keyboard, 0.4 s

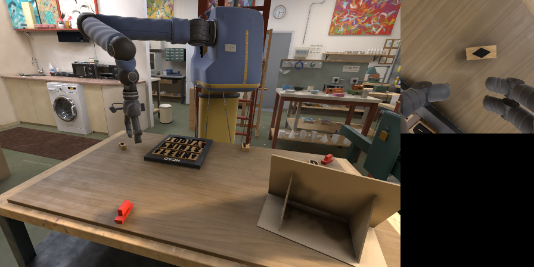R -272 331 769, 1 100 1, -48 0 88, 46, tips 0 -35 159, 15 34 160, -15 34 160. Base. Camera 1266, 1 36 93, 100 -3 0

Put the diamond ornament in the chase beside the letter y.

> a44 f10 s3 q7
